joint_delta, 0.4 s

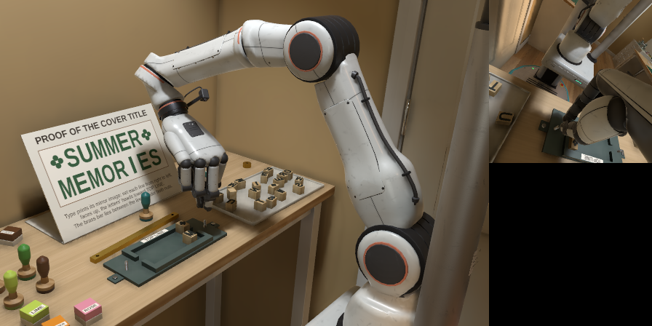R joints -2 26 86 -46 136 137, 501 17 74, -3 0 -100, -99 12 3, 0, tips 21 55 177, 24 74 178, 9 61 106, -14 57 94, -30 55 85. Torso joints 372. Base. Camera -209 731 571, 60 -71 -37, -75 -66 5

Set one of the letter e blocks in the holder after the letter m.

R513501500429507398528t500476499i498528500m500500500r500500500l500500500 B500500500
